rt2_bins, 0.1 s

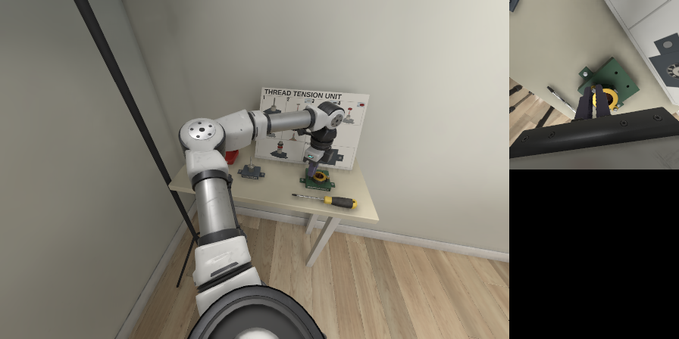R 730 -204 53, 0 0 -100, 76 -65 0, 8. Base. Head 1 42. Camera 253 2 496, 74 1 -67, 2 -100 0

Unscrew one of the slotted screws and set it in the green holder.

0 128 128 128 130 128 170 255 128 128 128 128 128
